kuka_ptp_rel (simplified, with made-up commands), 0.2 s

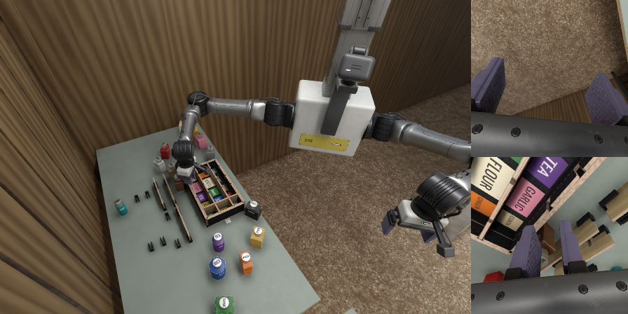R joints 110 97 -112 111 87 -89 104, 352 -558 127, -1 0 -100, 100 1 -1, 24. L joints 114 36 -97 89 110 -98 53, 552 192 334, 0 0 -100, 0 -100 0, 94. Torso joints 245. Camera 1001 -194 961, -70 -16 -70, -23 97 0

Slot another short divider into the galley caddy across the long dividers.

R: PTP_REL {A1 -1.08, A2 -0.75, A3 0.03, A4 -4.71, A5 -0.22, A6 1.46, A7 3.58}
